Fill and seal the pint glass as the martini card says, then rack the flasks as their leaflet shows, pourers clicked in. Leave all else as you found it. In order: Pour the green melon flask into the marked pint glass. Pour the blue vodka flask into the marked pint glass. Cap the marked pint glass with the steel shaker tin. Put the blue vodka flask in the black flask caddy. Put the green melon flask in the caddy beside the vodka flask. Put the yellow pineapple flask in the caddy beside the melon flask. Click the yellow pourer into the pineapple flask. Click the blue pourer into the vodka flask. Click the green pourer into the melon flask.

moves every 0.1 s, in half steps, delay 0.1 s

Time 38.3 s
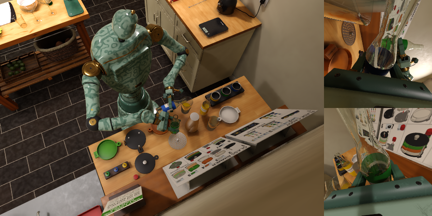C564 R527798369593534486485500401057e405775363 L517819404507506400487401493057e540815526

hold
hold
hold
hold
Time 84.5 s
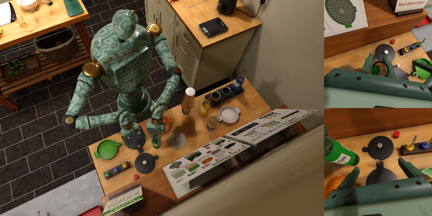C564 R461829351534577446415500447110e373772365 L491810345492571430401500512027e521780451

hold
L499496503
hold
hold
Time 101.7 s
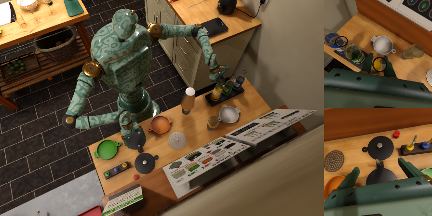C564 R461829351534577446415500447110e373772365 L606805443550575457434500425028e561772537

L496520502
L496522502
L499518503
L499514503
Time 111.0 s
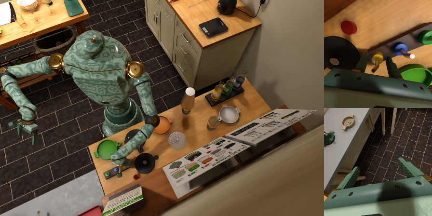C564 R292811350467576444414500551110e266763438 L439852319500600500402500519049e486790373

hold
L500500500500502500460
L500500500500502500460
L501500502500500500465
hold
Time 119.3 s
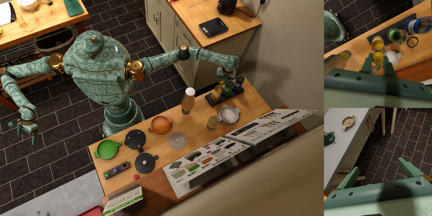C564 R292811351467576444414500551110e266763438 L602799446501600500598499480029e535755472

L502500499
L502490499498500501500
L500480500
L498478501
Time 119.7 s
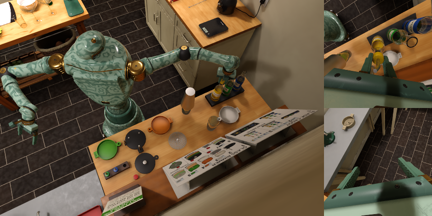C564 R293811351467576444414500551110e266763438 L602799446501600500598500480029e535755472

L498486501
hold
hold
L498502501
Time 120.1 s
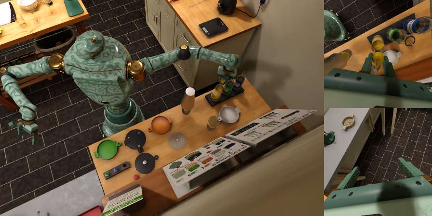C564 R292811351467576444414500551110e266763438 L602797446501600500598499480029e535754472

L498506501
L498508501
L500506500
L500502500
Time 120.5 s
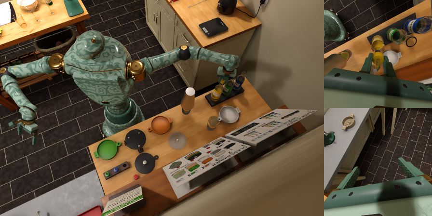C564 R292811351467576444414500551110e266763438 L602798446501600499598499481029e535754472

L498498501500500500522
hold
hold
hold
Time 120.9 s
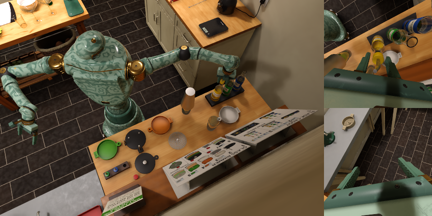C564 R292811351467576444414500551110e266763438 L602799446501600500598499481051e535755472

hold
hold
L500500500
hold
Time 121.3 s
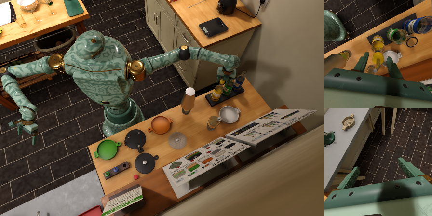C564 R292811351467576444414500551110e266763438 L602799446501600500598499481051e535755472

hold
L499502498
hold
L500500500
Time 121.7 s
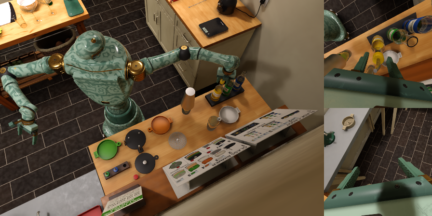C564 R292811351467576444414500551110e266763438 L602799446501600500598499481051e535755472

hold
L500496500
L500482500e501496497
L500462500e503490492
L500434500
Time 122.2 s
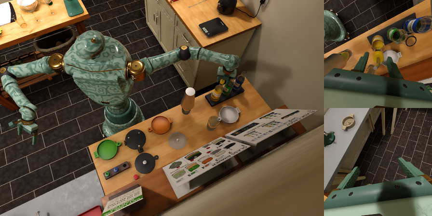C564 R292811351467576444414500551110e266763438 L602796446501600499598499480051e535754472

L497412499502502499500
L484416483502512499500
L469438463500526500500
L452474442501542502500
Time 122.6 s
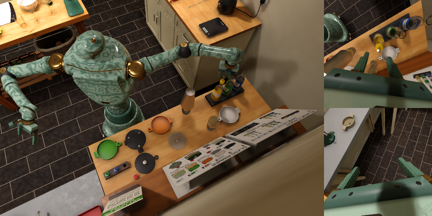C564 R292811351467576444414500551110e266763438 L601781444501600500597499477051e535746469

L439508426501554502503
L432524420501560502500
L431526418499562503500e502528506
L430526416499562503500e510530492
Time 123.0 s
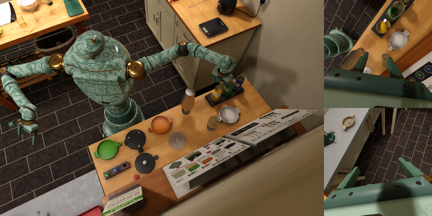C564 R292811351467576444414500551110e266763438 L587781427501600501579499438054e534746473

L428526415500560504500e512526482
L428524417500560504500
L427522420499562503500
L423520420499564503500
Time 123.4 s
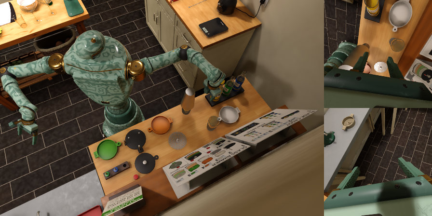C564 R292811351467576444414500551110e266763438 L571786409501600500543500410054e536752470

L420518423501566502500e514520462
L419514426501566502500e515520457
L418510428499566503500e513514453
L415510432499568503500e513512447
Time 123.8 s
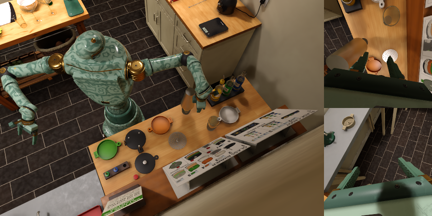C564 R292811351467576444414500551110e266763438 L556789395501600501501501400054e539755462

L413510432501568502500e511508439
L415508432499566503500e510508435
L415508432499566503500
L416508433499564503500
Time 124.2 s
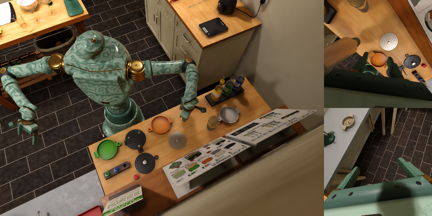C564 R292811351467576444414500551110e266763438 L537791380501600501452501412054e541757449

L415512436501558502500
L415514438501550502500
L414516440500544500500
L413518443498538501500
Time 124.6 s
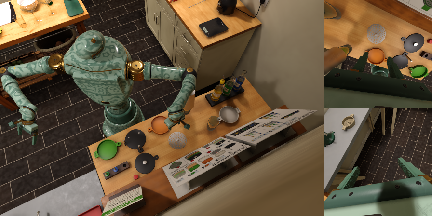C564 R292811351467576444414500551110e266763438 L516794364500600501417501445054e541757432

L411520444498534501500
L411522444499530503500
L410524445499526503500
L410526445498522501500e461502417
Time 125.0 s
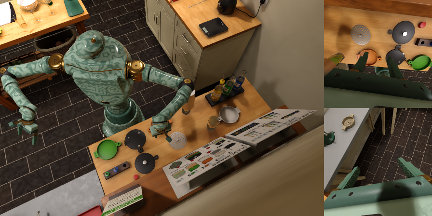C564 R292811351467576444414500551110e266763438 L499798353500600501406501466054e536758413

L410526446498520501500
L409526447498520501500
L409528447498518501500
L409526447498518501500
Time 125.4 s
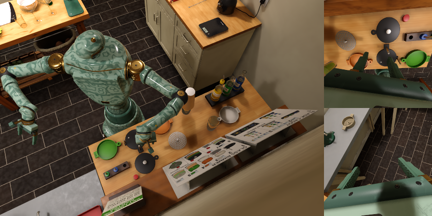C564 R292811351467576444414500551110e266762438 L479804341500600501402500482054e526759395

L409526447498518501500
L409526447498518501500
L408526445498518501500
L410526446498516501500
